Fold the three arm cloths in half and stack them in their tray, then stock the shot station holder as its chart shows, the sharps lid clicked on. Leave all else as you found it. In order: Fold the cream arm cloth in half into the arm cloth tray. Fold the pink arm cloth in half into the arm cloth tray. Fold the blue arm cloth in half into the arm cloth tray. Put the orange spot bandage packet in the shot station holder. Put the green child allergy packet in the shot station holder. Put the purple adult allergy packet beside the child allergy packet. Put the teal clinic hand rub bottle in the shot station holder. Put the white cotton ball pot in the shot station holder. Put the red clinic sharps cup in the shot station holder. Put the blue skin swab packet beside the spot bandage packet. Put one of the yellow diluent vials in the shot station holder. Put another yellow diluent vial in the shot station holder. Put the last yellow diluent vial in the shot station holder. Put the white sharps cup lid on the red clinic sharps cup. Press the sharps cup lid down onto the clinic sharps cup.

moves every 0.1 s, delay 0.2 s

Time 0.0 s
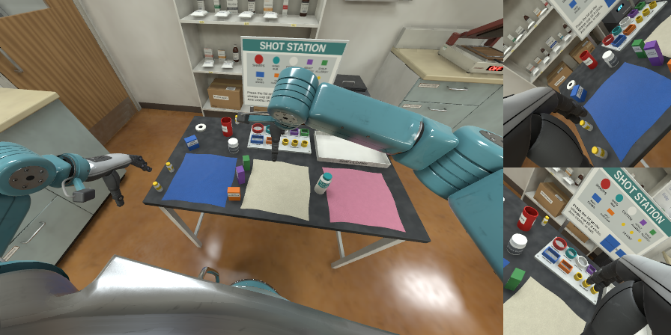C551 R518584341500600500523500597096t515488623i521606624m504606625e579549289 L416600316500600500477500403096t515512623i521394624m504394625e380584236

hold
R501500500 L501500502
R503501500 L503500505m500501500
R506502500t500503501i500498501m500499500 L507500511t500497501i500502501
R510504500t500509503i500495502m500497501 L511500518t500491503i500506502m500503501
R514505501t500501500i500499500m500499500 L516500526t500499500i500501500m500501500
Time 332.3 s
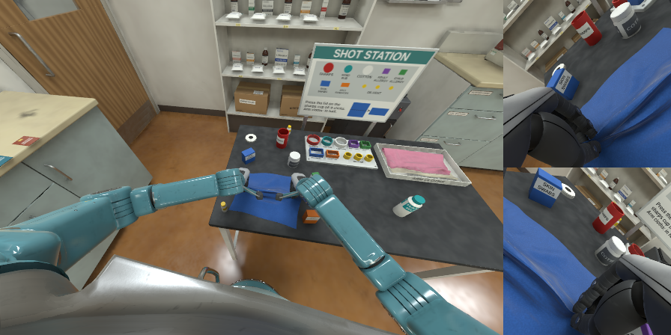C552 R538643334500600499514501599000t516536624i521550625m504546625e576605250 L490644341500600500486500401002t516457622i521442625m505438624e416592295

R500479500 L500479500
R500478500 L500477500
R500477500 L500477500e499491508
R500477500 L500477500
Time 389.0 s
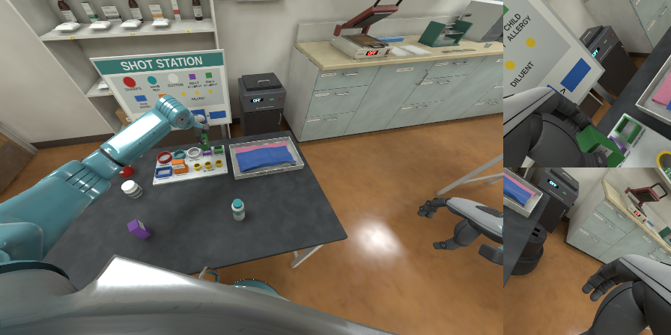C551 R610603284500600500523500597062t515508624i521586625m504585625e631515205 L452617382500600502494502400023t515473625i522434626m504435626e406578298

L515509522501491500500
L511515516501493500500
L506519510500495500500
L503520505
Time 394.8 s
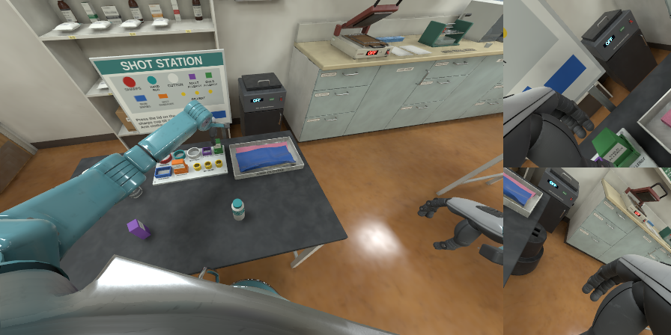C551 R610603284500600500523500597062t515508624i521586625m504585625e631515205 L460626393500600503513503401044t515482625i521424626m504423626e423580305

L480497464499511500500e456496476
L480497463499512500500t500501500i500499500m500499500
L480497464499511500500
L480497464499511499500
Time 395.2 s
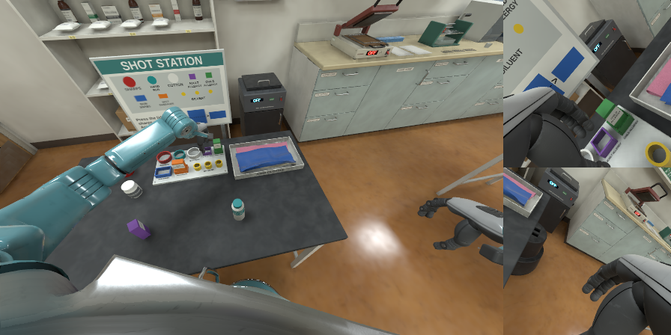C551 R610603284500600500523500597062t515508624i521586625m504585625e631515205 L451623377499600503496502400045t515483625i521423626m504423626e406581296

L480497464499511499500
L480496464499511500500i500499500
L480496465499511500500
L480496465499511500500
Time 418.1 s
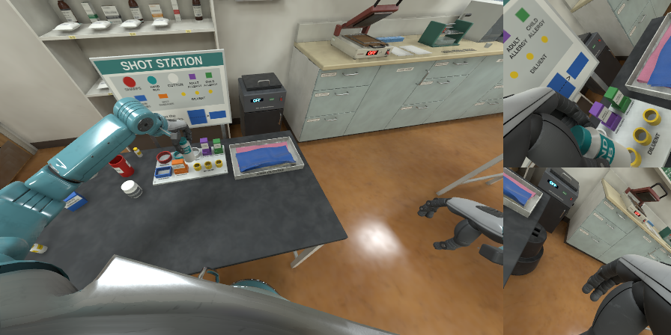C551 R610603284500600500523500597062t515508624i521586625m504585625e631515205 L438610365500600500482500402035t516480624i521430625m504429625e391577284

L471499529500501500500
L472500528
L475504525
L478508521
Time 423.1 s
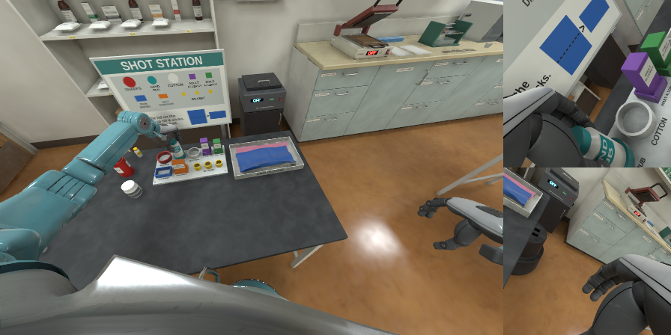C551 R610603284500600500523500597062t515508624i521586625m504585625e631515205 L416632387498600500481499402039t515482624i521428625m504428625e400579293

Lt500505500
hold
hold
hold
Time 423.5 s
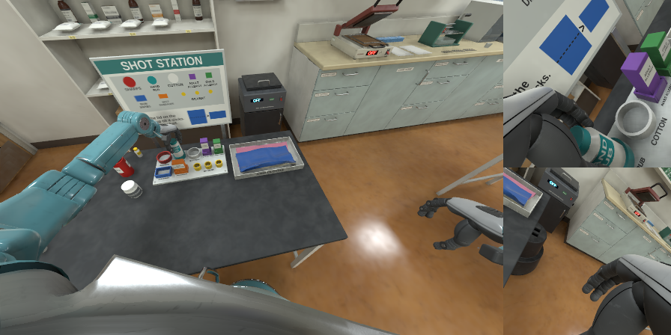C551 R610603284500600500523500597062t515508624i521586625m504585625e631515205 L416632387498600500481499402054t515488625i521419626m504419625e401580293

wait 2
L500497500
L500494500t500501500i500499500m500499500
L500488500
L499484500t500501500i500498500m500499500
L499478499t500501500
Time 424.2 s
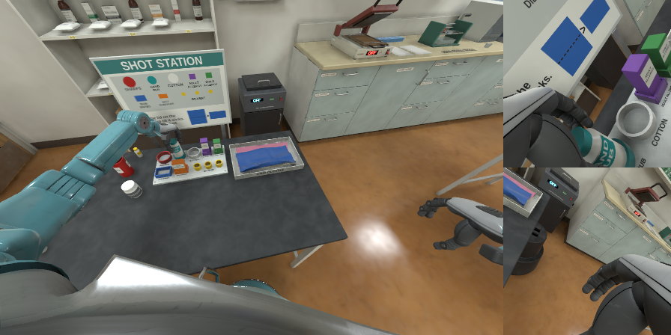C551 R610603284500600500523500597062t515508624i521586625m504585625e631515205 L417631387498600500481499402055t515488625i521418625m504418625e400579292

L499475497t500502500m500499500
L495476492500497500500
L490482486500493499500t500502500i500498500m500498500
L484491478500489499500
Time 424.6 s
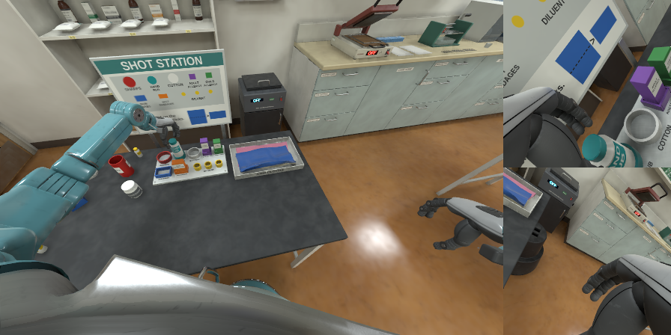C551 R610603284500600500523500597062t515508624i521586625m504585625e631515205 L416622386498600500481499402058t515490625i521416625m504417625e398577292

L480498472500487500500t500502500i500498500m500498500
L478501469500486500500
L478502469500486499500t500502500i500498500m500498500
L478502469500486499500
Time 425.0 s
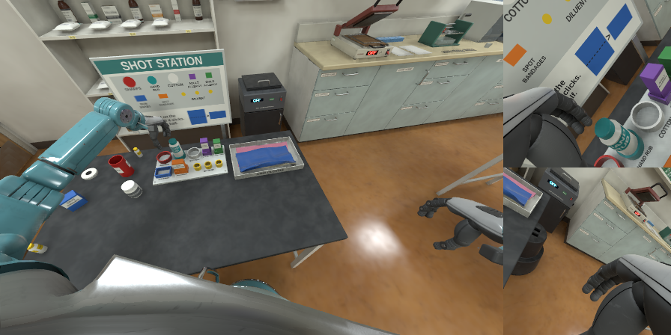C551 R610603284500600500523500597062t515508624i521586625m504585625e631515205 L410617378499600500495500400062t515492625i522414625m504415625e389575284

L478502469500486500500t500502500m500498500
L478501469500486500500
L478501469500485500500t500502500i500498500m500498500
L478502469499485499500
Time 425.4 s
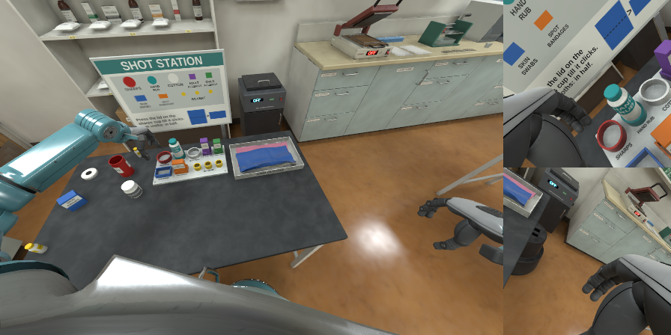C551 R610603284500600500523500597062t515508624i521586625m504585625e631515205 L401618365499600501515501401066t515493625i522413625m504413625e379570272

L479503469499486499500t500502500m500498500
L480506470499487500500
L481511471499488500500i499499500
L482515476500490500500
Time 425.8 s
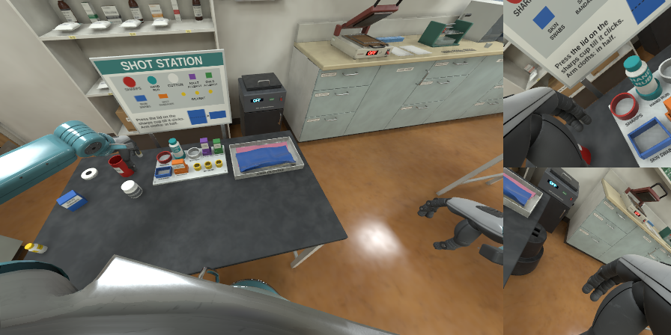C551 R610603284500600500523500597062t515508624i521586625m504585625e631515205 L392618352500600501536501407069t515495625i522411626m504411625e372562261

L485518480500493500500t500501500i500499500m500499500
L489517485499495501500
L492515489499496501500
L494511493500497500500
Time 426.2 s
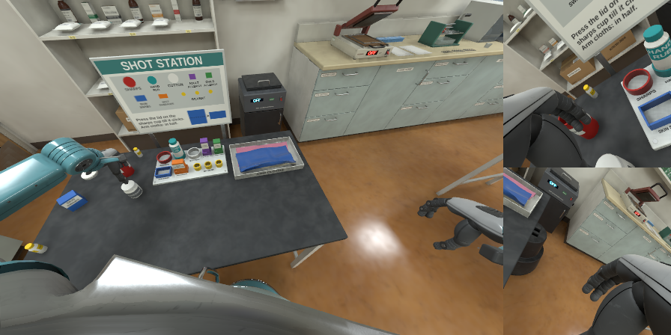C551 R610603284500600500523500597062t515508624i521586625m504585625e631515205 L385623343501600501548501412071t515496625i521410626m504410625e373567251

L496507495
hold
hold
hold
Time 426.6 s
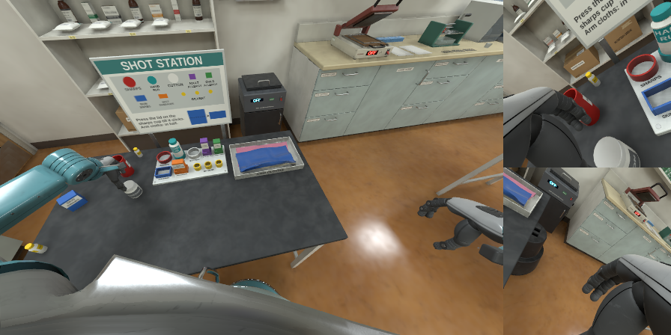C551 R610603284500600500523500597062t515508624i521586625m504585625e631515205 L382628338500600501552500415072t515497625i521410626m504409625e374570247

L500502500
L500505500t500499500i500501500m500501500e499498502
L501510500t500497500i500502500
L501513500t500499500m500502500
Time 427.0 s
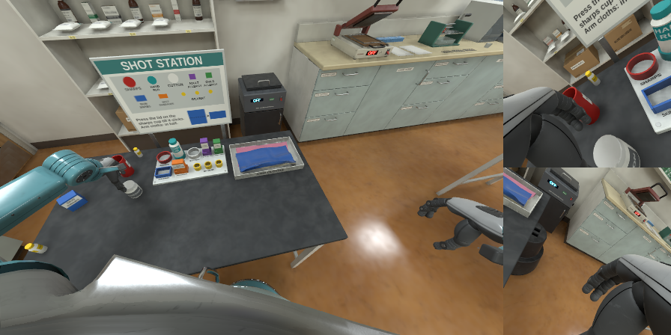C551 R610603284500600500523500597062t515508624i521586625m504585625e631515205 L382629338500600501552500415072t515497625i521410626m504409625e374570247

L501517501t500498500
L501520501t500494500i500504500m500503500
L501519500t501500500i500501500m500501500
L501516500t500496500i500503500m500502500
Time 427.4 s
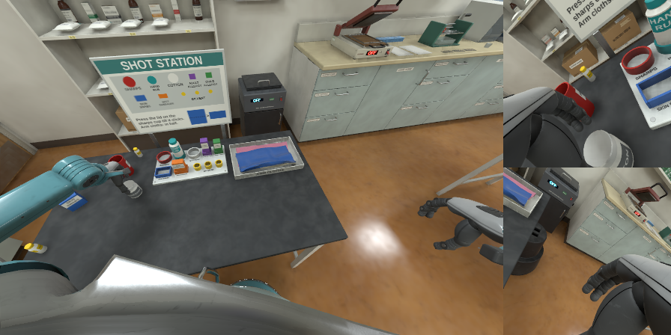C551 R610602284500600500523500597062t515508624i521586625m504585625e631515205 L382634338500600500552500415069t515495625i521412626m504411625e374571248

L500511500t500501500i500499500m500501500
L500506500
L500503500
hold
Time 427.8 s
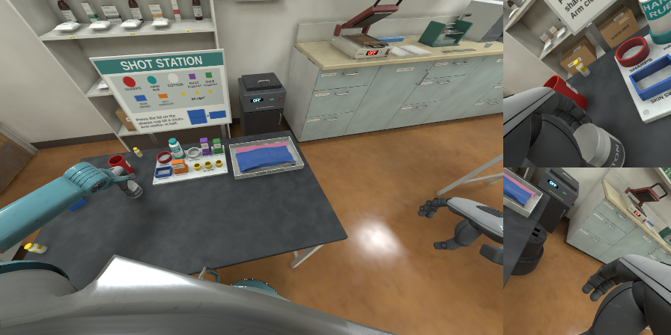C551 R610602284500600500523500597062t515508624i521586625m504585625e631515205 L382641338500600500552500415063t515492625i521414626m504413625e376575248

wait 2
Lt500496500i500504500m500505500
hold
Li500504500m500505500
Lt500496500i500505500m500505500
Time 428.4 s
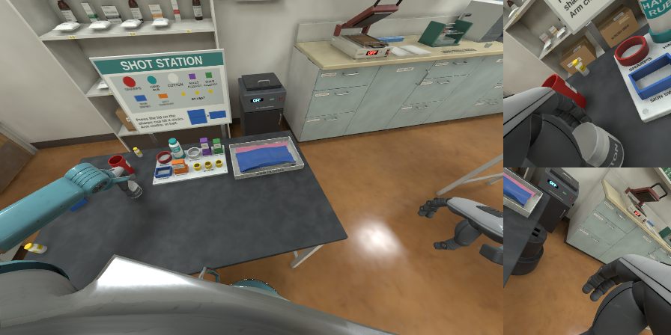C551 R610602284500600500523500597062t515508624i521586625m504585625e631515205 L382642338500600501552500415063t515492625i521414626m504414625e376575248

Li500505500m500505500
Lt500496500i500505500m500505500
Lt500496500i500505500m500505500
Lt500496500i500505500m500505500
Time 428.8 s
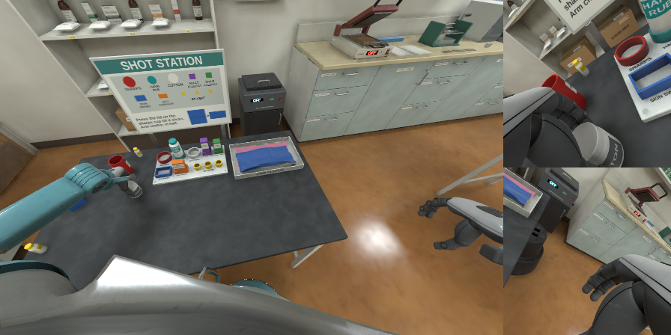C551 R610602284500600500523500597062t515508624i521586625m504585625e631515205 L382642338500600501552500415051t515487625i521420626m504421625e376575248

Lt500501500i500505500m500501500
Lt500497499i500502499m500501499
Lt500492499i500503499m500502499
Lt501487498i500505499m500503499
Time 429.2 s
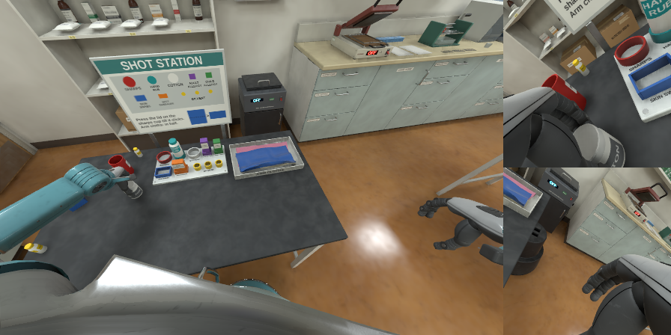C551 R610602284500600500523500597062t515508624i521586625m504585625e631515205 L382642338500600501552500415046t515486625i521425626m504425626e376575248

hold
Li499507499m500505499
hold
Lt500490499
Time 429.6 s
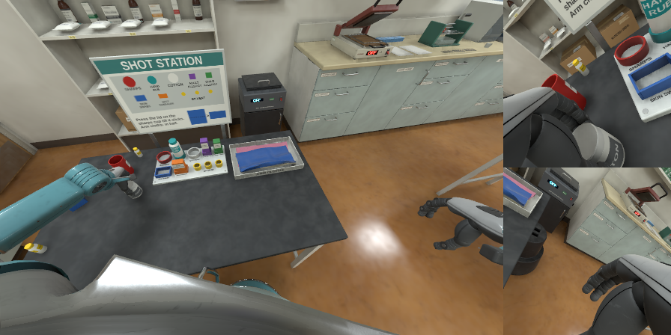C551 R610602284500600500523500597062t515508624i521586625m504585625e631515205 L382642338500600501552500415044t516484624i521425625m504425625e376575248

hold
hold
Le503505498
Le507512495
Le510517494
